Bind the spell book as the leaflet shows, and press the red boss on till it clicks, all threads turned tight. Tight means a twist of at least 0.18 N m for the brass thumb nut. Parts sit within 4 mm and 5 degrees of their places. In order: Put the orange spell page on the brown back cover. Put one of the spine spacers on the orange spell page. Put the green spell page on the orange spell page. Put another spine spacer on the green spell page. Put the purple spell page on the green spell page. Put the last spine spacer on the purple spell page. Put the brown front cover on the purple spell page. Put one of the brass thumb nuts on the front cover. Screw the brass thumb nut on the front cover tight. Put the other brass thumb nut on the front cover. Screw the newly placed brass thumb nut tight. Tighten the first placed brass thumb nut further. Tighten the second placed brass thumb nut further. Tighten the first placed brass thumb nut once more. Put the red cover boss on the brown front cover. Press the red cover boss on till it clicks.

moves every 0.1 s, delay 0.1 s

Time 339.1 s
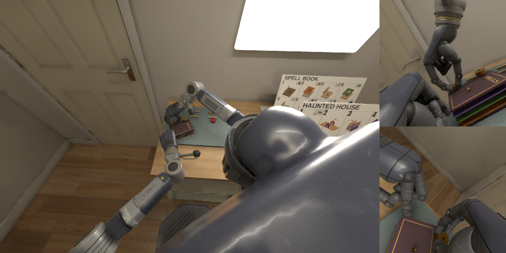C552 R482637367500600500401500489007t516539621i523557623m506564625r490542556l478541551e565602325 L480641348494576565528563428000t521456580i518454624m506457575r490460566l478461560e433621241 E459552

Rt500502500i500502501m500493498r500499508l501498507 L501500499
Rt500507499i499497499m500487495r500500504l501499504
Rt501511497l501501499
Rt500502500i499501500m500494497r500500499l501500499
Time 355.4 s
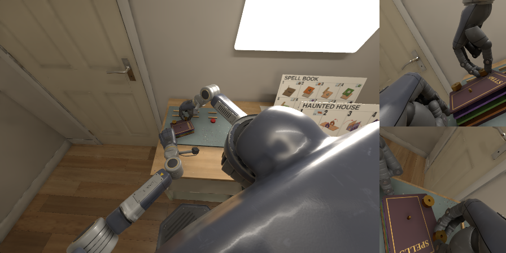C552 R499637377500600500415500553007t515538622i525560625m505561625r491541557l478541551e575606312 L479641352494576565528564428000t521456580i518454624m506457574r490460566l478461560e433620244 E459552

Rt502512496i497492498m501491497r499501499
Rt501510497i497493498m501492497r499501499
Rt501509498m501493497r500501499
Rt501503499i498497499m501497498r500500502l501499501
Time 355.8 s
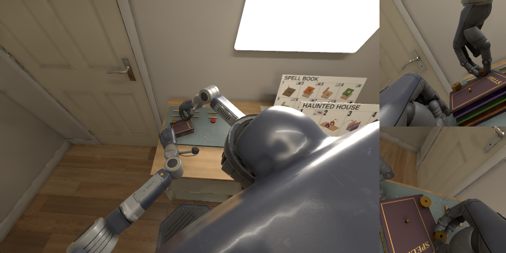C552 R499637377500600500417500555008t515537623i524561625m505561626r490542556l477542551e575606312 L479641352494576565528564428000t521456580i518454624m506457574r490460566l478461560e433620244 E459552

Rt500492501i499507500m501506499r500499505l501498505
Rt500483501i499514500m502513499r500499507
Rt500484501i499513500m502513499r500500507l501499505
Rm501509500r500499505l501499505
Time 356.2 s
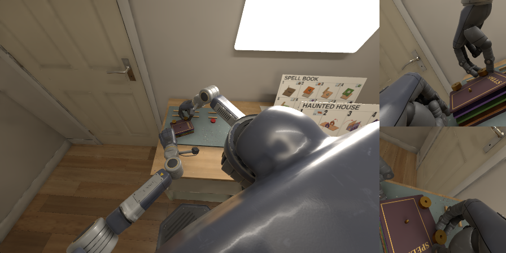C552 R498637377500600500416500555033t515523624i524572625m506572625r490541563l478540556e575606312 L479641352494576565528564428000t521456580i518454624m506457574r490460566l478461560e433620244 E459552

Rr500499504
R501499498r500499502
hold
R500498498
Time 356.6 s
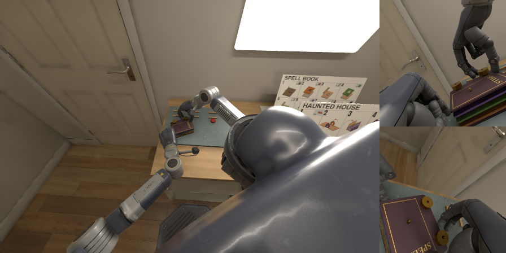C552 R499638376500600500416500555041t515519624i524575625m506575625r490540566l478539560e575606311 L479641352494576565528564428000t521456580i518454624m506457574r490460566l478461560e433620244 E459552

R500497499e502496504
R500493499
R500488499
R499490498
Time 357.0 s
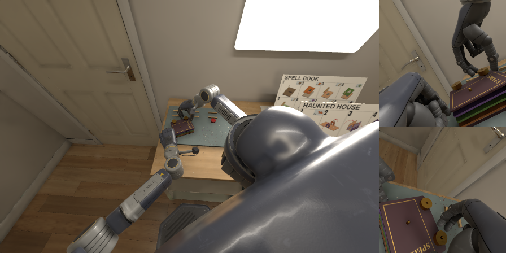C552 R499635376500600500416500555041t515519624i524575625m506575625r490540566l478539560e576604313 L479641352494576565528564428000t521456580i518454624m506457574r490460566l478461560e433620244 E459552

hold
R500499499
hold
Rt500502500i500498500m500498500
R500500502t500505500r500500499l501500499 L499500500
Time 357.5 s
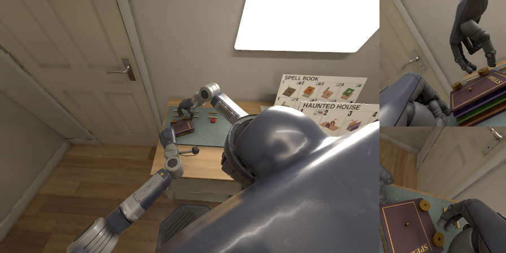C552 R499634376500600500416500555041t515519624i524575625m506575625r490540566l478539560e576604313 L479641352494576565528564428000t521456580i518454624m506457575r490460566l478461560e433620244 E459552

R501500505500498500500t500501500r499500500 L499499502
R501500504500480500500t500507500i500497500m500497500r500500499 L499499504
R500499501500460499500t500499500i500500501m500500501r500500501 L499499503
R500499500500451500500i500501500l500500501 L499500502
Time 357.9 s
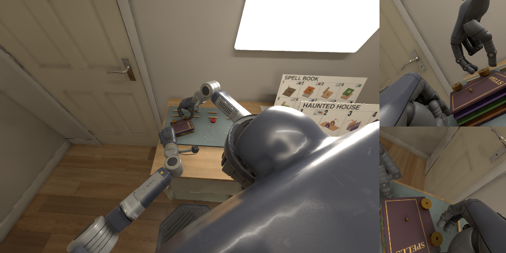C552 R499634378501600500404501527033t515524624i524572625m506572625r490540566l479539559e575600319 L479641353494576565528564428000t521456580i518454624m506457574r490460566l478461560e433619245 E459552

R499499499500449501500i500501500m500501500
R499499498500449501500e475476535
R500498498501449500500r500500499
R500498499501449500500
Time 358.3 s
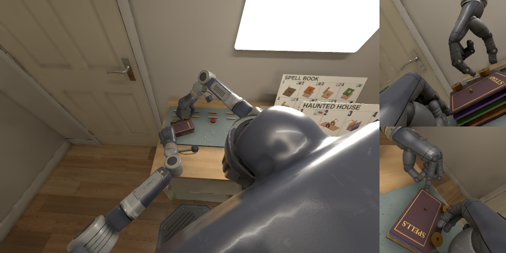C552 R499634378500600500412500453037t515521624i524573625m506573625r490540567l478539560e565590333 L479641354494576565528564428000t521456580i518454624m506457574r490460566l478461560e433619245 E459552

R500499499500451500500
R500502499500468500500e472483518
R500505498500488500500
R501504498
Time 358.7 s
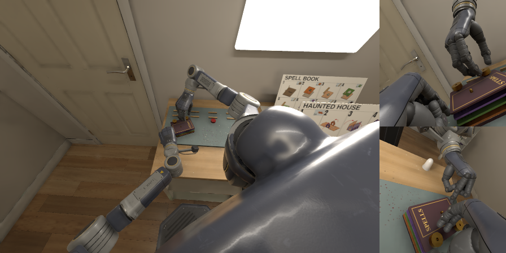C552 R499635378500600500444500417037t515521624i524573625m506573625r490540566l479539560e555584341 L479641354494576565528564428000t521456580i518454624m506457574r490460566l478461560e434619245 E459552

hold
hold
L499499499
hold
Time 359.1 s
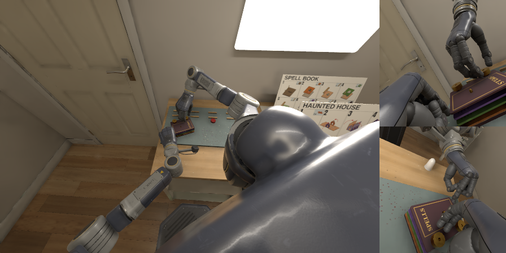C552 R499636378500600500444500417037t515521624i524573625m506573625r490540566l479539560e554584341 L479641354494576565528564428000t521456580i518454624m506457574r490460566l478461560e433619245 E459552

hold
R500502500t500506500i500493500m500493500
R500505500t500511500i500488500m500488500
R500504499i500488500
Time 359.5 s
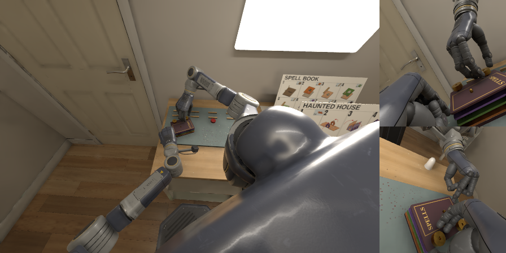C552 R499637378500600500444500417027t515526624i524568626m506567625r490540566l479539560e554584341 L479641354494576565528564428000t521456580i518454624m506457574r490460566l478461560e433619245 E459552

R500501499t500501500i500499500m500499500l500500499
Rt501509498i499495498m500495498r500500498l500501498
R500500498t502518494i498491496m500491496r500500497l501500497 L499500498
R496499493t500498500i500499500m501500500r500500501l501500500 L495500493
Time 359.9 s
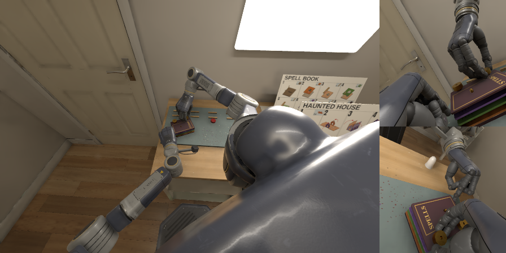C552 R499638378500600500444500417013t515533623i523562624m506561624r490540564l479539558e554585341 L478641354494576565528564428000t521456580i518454624m506457574r490460566l478461560e433619245 E459552

R492499489t500503499i500498499m500499499r500500501 L491499488
R489498486t501510497i499495499m500496499r500501499l500501499 L489499487
R490499486500501500500t502521493i499491497m499491496r500500497l500500497 L490499488
R494499491500509500500r500500497
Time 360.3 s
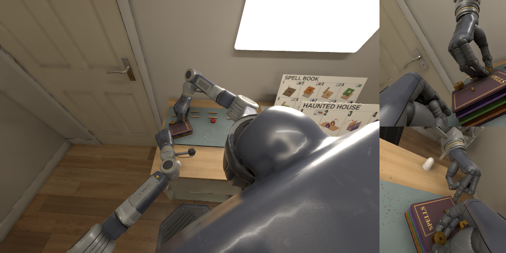C552 R495638374500600500443500418014t515532623i523561625m506561624r490540563l479540557e554587340 L474641349494576565528564428000t521456580i518454624m506457574r490460566l478461560e431622238 E459552

R499499496500519500500t502521493i498489497m499490496r500500497l500500498
R501499499500534500500r500500497l501501498e528514481
R501499498501547500500i498490497l501501498 L500499499
R500500497501553500500i498489497m501491497r500500497l500501498 L500499498
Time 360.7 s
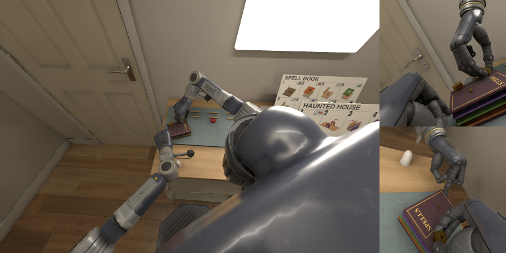C552 R495637373501600500412501453008t515536623i524560625m505559624r491540560l479540555e565593331 L474641349494576565528564428000t521456580i518454624m506457574r490460566l478461560e431622238 E459552

R499500497500551501500t502516494l500500498e527523465
R499499498500532501500t502515495i497491497m501492497r499501498l500500498
R499500498500511501500t503513496i497493497m501493497r499501498l500501498
R498500499t503508498i498495499m501494498
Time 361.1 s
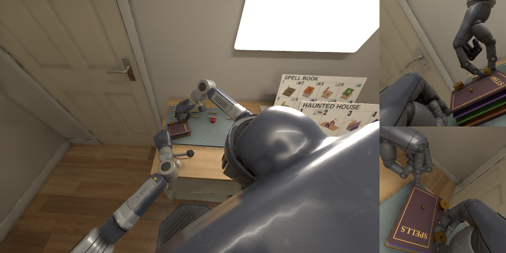C552 R495637373500600501400500500008t514535623i524558624m505560625r490541558l478540552e572599322 L473641349494576565528564429000t521456580i518454624m506457575r490460566l478461560e431622238 E459552

Rt503506499i499497499m501496498r500501499
Rt503505499i499499500r500501499l500501499
Rt503503499m500497498r500502500
Rt502502500i499500500m500498499r500501500l501500500
Rt500501500i500499500m500499500r500499500l501499501
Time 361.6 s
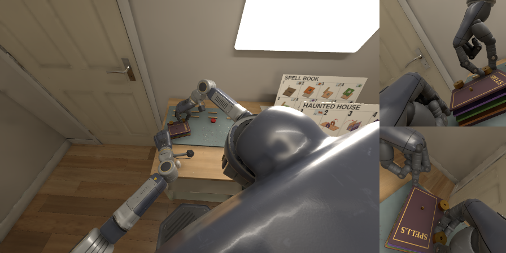C552 R495637373500600500400500501011t514533624i524559625m505560625r490542557l477542551e572599321 L473641349494576565528564428000t521456580i518454624m506457575r490460566l478461560e431622238 E459552

Rt499500500i500501500m501501500l500499501
Rt499500499i500502500m501502500
R500502497t500498500i499504500m501504500r500500501
Rt501490500i499512500m501511500r500499505l501499503
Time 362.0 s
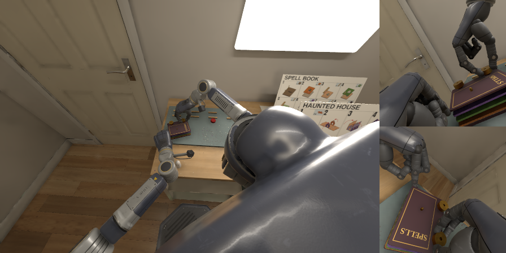C552 R495637373499600500400499501017t513530624i525561625m505563626r490541557l477541552e573600321 L474641349494576565528564428000t521456580i518454624m506457575r490460566l478461560e431622238 E459552

Rt502490500i499513500m501511500r500499507l502499505
Rl502498506
Rr500500504l501499504
Rr500500503l501500503
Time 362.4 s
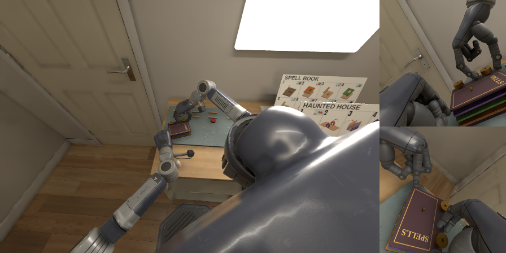C552 R494637373500600500400500500038t515520624i524574625m506574626r491540563l478539557e572600321 L474641349494576565528564428000t521456580i518454624m506457575r490460566l478461560e431622238 E459552

hold
R500498499
R500496499
R500491498
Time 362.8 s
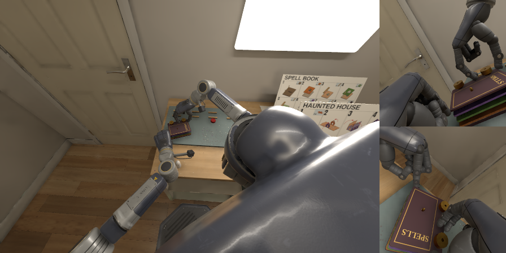C552 R495637373500600500400500500039t515519624i524574625m506574626r491540566l479539559e572599321 L474641349494576565528564428000t521456580i518454624m506457574r490460566l478461560e431622238 E459552

R500488498
R500492499
hold
R500499499
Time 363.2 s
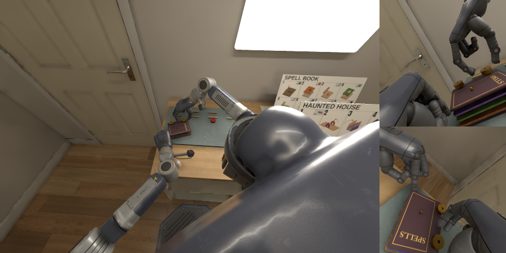C552 R495634373500600500400500500039t515519624i524574625m506574626r491540566l479539559e573598322 L474641349494576565528564428000t521456580i518454624m506457574r490460566l478461560e431622238 E459552

hold
R500499499t500501500m500498499 L500499500
R501499502t501506500i499498500m500496499r499501499l500500499 L499499502
R502499504500494500500t500501500i499500500m500499499r499501500l500499500 L498499505
R502500502500476499500i500499500m500501500 L498499506
R500500500500460499500r500500501l500500501 L498499505
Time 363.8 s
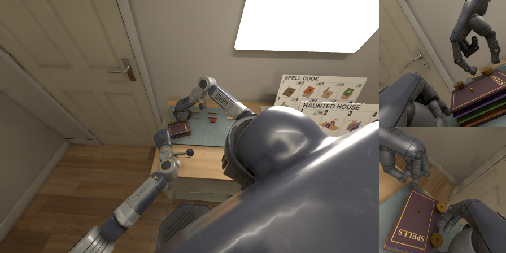C552 R495634374500600500400500491035t515522624i523573625m506572625r490540565l479539559e570596326 L473641351494576565528564428000t521456580i518454624m506457574r490460566l478461560e431621240 E459552

R499499499500454500500e472476532
R499498499500453501500
R500499499500452500500
R500500498500458500500
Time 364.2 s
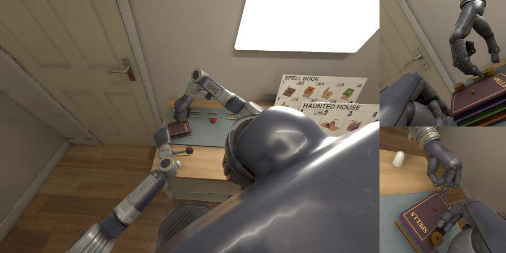C552 R495634374500600500429500430037t515521624i524573625m506573625r490540566l479539560e557587339 L473641352494576565528564428000t521456580i518454624m506457574r490460566l478461560e431621240 E459552

R500502498500477500500
R500505499501493500500
hold
hold
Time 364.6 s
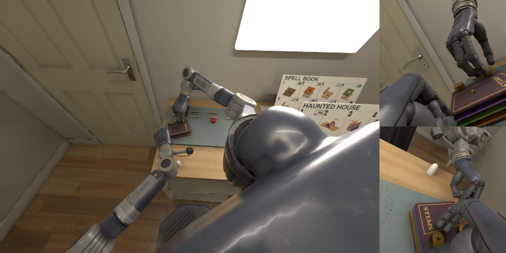C552 R495636374500600500453500412037t515521624i524573625m506573625r490540566l479539560e552585341 L473641352494576565528564428000t521456580i518454624m506457574r490460566l478461560e431621240 E459552

hold
hold
hold
R500503498t500505500i500495500m500495500e500498501
R500505499t500511500i500489500m500489500
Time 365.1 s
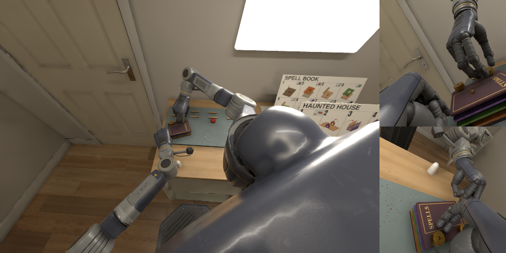C552 R495636374500600500453500412037t515521624i524573625m506573625r490540566l479539560e552585341 L473641352494576565528564428000t521456580i518454624m506457574r490460566l478461560e431621240 E459552

R500503499i500489500m500489500
Rt500502500i499499500m500499500l500500499
Rt501506498i499498499m500498498r500500498l500500498
Rt502515495i499495498m500495497r500500497l501500497
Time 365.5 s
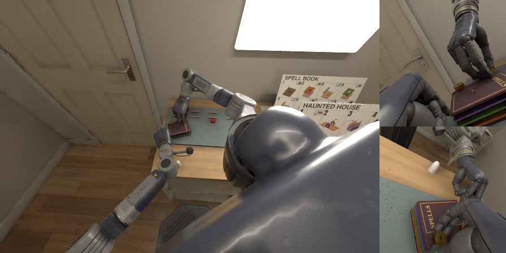C552 R495637374500600500453500412021t515529624i524565625m506566625r490540566l479539560e552585342 L473641352494576565528564428000t521456580i518454624m506457574r490460566l478461560e431621240 E459552

Rt502521493i499490497m500491496
R500499499500501500500t501515496i499493498m500493498r500500497l501501497
R500499498500506500500t501512497i499493498r500500497
R500499498500514500500t501511497m499492498l500500498
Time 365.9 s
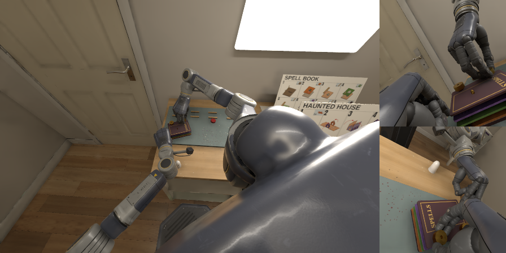C552 R495638374500600500451500413017t515532623i524564625m507565624r490540562l479540556e553585341 L473641352494576565528564428000t521456580i518454624m506457574r490460566l478461560e431621240 E459552

R500499498500530500500r500500497l500500498
R501500498500546500500t502512496l500500498e536521475
R501500498500553500500t503515495i498493498r500501497l500501498
R501499498500554500500t504516495i498492498m500492497r500501497l500501498
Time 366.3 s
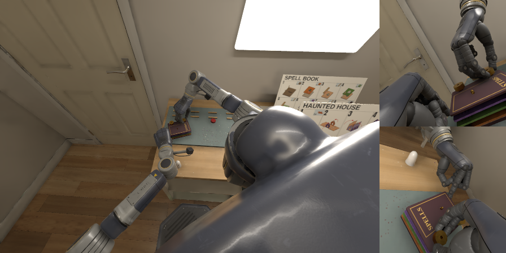C552 R495638374500600500414500449016t513532623i524563625m506564625r490540559l479540554e566594331 L473641352494576565528564428000t521456580i518454624m506457574r490460566l478461560e431621240 E459552

R500500498500554500500t504517494i498491498m500491497l500501498e528524463
R499500497500554500500i498491497m501490496r500501498
R499501497500553500500t503516495i498491497
R498501498500550501500m501489496r499502499
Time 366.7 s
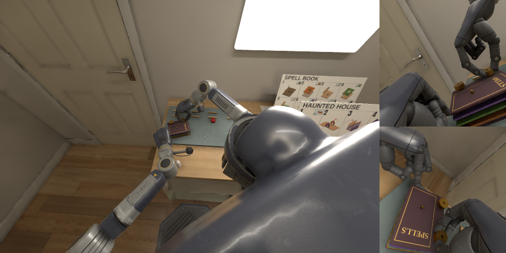C552 R496637374501600500404501527009t513537622i524560624m505563624r490541557l478541552e575603316 L473640352494576565528564428000t521456580i518453624m506457575r490460566l478461560e431621240 E459552

R499500498500533501500t506516494m500488495
R499500499500513500500m500485495
Rt503514495i498496499m500483493
Ri499498500m500483493
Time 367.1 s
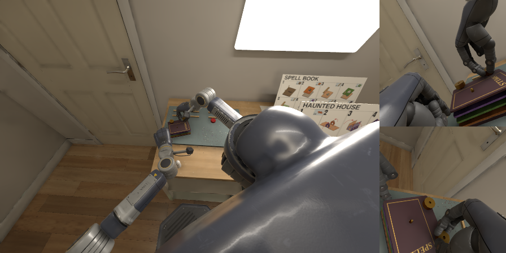C552 R495637374500600500421500562004t518540621i523554622m506564625r490543556l478541551e574607312 L473641352494576565528564428000t521456580i518454624m506457574r490460566l478461560e431621241 E459552

Rt498508498i500501501m499488496
Rt499503499i500501500m500495499
Rt499500500m500501500
R502501499t499499499i500502499m500501499
Rt499497499i500504500m500502499
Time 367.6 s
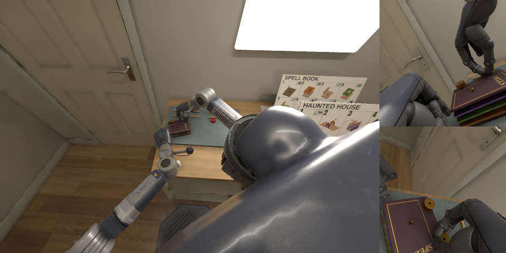C552 R495637374500600500421500562007t519538622i523555622m506567626r490543556l478541551e574607312 L473641352494576565528564428000t521456580i518454624m506457574r490460566l478461560e431621241 E459552

Rt499496499i500505500m500502499
Rt497485501i501516502m500508499r500499502l500499503
Rt496481503i501519503m500509500r500498506
Ri501520503r500499504
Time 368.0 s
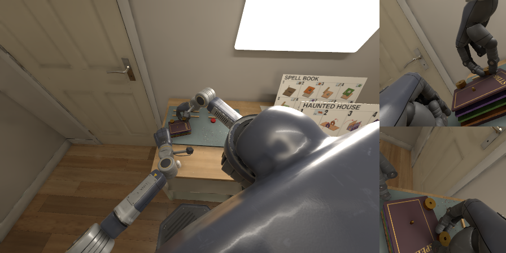C552 R495637374500600500421500562030t517526623i523569624m506575625r490542558l478540554e574607311 L473641352494576565528564428000t521456580i518454624m506457574r490460566l478461560e431621240 E459552

Rt499493501i500507501m501500500r500499503l501498503
Ri500500501r501498504l501498503
R499498498t500501500i500496500m500497500r500499505l501499504
R500497498
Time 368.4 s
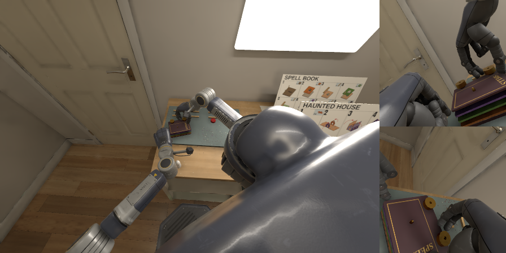C552 R495637374500600500421500562041t515519624i524575626m507575625r490540564l479538557e574607312 L473641352494576565528564428000t521456580i518454624m506457574r490460566l478461560e431621240 E459552

R500492499l500501502
R500488499r500500501
R499491498l500500501
hold
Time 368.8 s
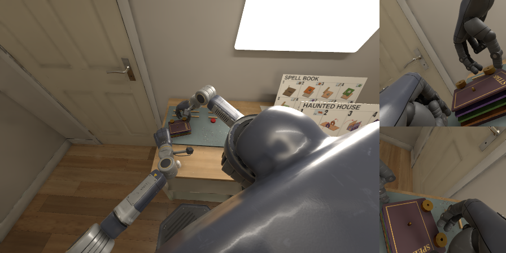C552 R495634374500600500421500562039t515519624i524574625m506574625r490540566l479539559e574606313 L473641352494576565528564428000t521456580i518454624m506457574r490460566l478461560e431621240 E459552

hold
hold
R502499504t500501500i500499500m500499500e502495503 L500499502
R503499509500497500500 L500499504
R502500507500481500500 L500499505
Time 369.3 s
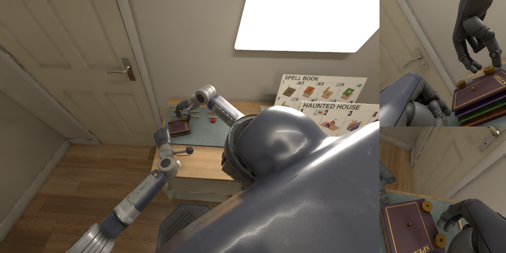C552 R496634375500600500421501561039t515520624i524574625m506574625r490540566l479539560e575604314 L473641353494576565528564428000t521456580i518454624m506457574r490460566l478461560e431620242 E459552

R501500502500464500500 L500500504
R500498499501456501500 L500499502
R500498498501455501500 L500499500
R500499498500455500500
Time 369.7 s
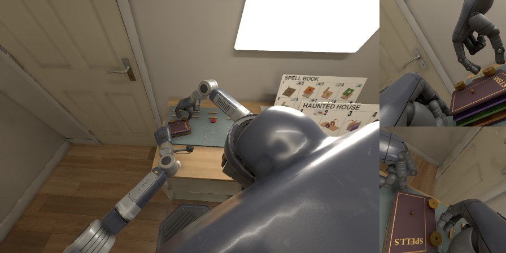C552 R496634376500600500401500513038t515520624i524573625m506573625r490540566l479539560e573598323 L473641354494576565528564428000t521456580i518454624m506457574r490460566l478461560e431619243 E459552

R500499499500455500500
R499499499500455500500e473477531
R499499499500455500500
R500499499500455500500
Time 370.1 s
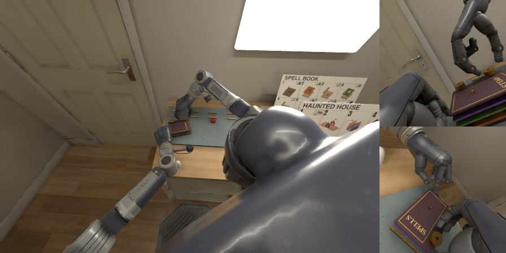C552 R496634376500600500415500447038t515520624i524573625m506573625r490540566l479539560e562588336 L473641354494576565528564428000t521456580i518454624m506457574r490460566l478461560e431619242 E459552

R500499498500458500500
R500502498501474500500
R500505499501491500500e492495504
R501504499
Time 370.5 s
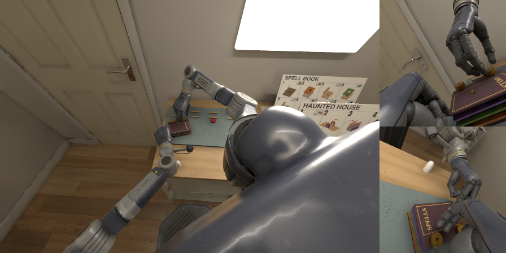C552 R496635376500600500450500414038t515520624i524573625m506573625r490540566l479539560e553584342 L473641354494576565528564428000t521456580i518454624m506457574r490460566l478461560e432620242 E459552

R501501499500500500500
hold
hold
hold
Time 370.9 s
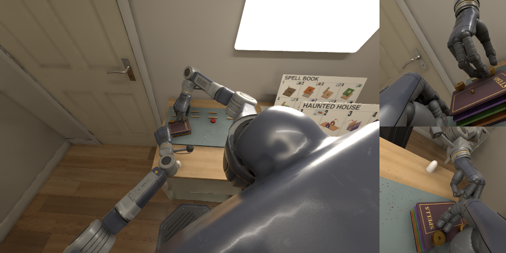C552 R496636376500600500450500413038t515520624i524573625m506573625r490540566l479539560e552583342 L473641354494576565528564428000t521456580i518454624m506457574r490460566l478461560e431620242 E459552

R500499498
R500501498t500508500i500491500m500492500
R499504499t500511500i500488500m500488500
R499505500t500511500m500489500
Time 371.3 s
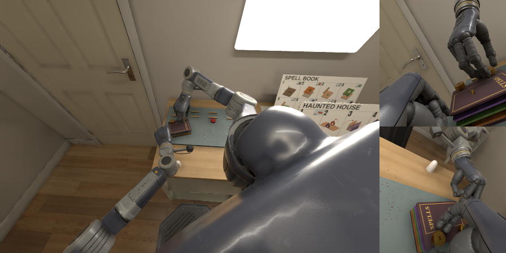C552 R496637376500600500450500413025t515526624i524566626m506567626r490540566l479539560e552584342 L473641354494576565528564428000t521456580i518454624m506457574r490460566l478461560e431620243 E459552

Rt500505499i499497499m500497499l500500499
R500500499t501511496i499495497m500496497r500501498l500500498
Rt502519493i498490496m500492495r500500497l501500497
Rt502520493i498489497m500491496r500500497
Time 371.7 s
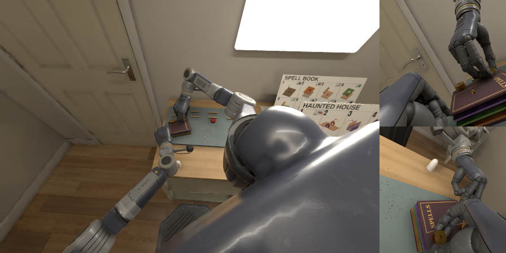C552 R496638377500600500450500413017t516531623i524564625m506564624r490540564l479539558e551584342 L473641354494576565528564428000t521456580i518454624m506457574r490460566l478461560e431620243 E459552

Rt501520493i498488497m499490496r500500497l501501497
R500499499500512500500r500500497
R500499499501533500500l501501498
R501499498501548500500r500500497l500500498e541522474
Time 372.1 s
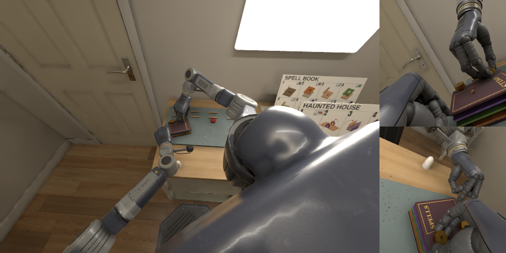C552 R496638377501600500431501427010t515536622i523560624m505561623r490540561l479540555e557587338 L473641354494576565528564428000t521456580i518454624m506457574r490460566l478461560e432619242 E459552

R501500497500553500500t502517494i499491497m501491497l500500498
R500500496500555501500i498491497r500501497l500500498
R499500496500555501500t502496502i499501501m501501501r500500507l500499506e529524462
R498500497500542501500t504506500i498497500m501496499r500500505l501499504e519516472
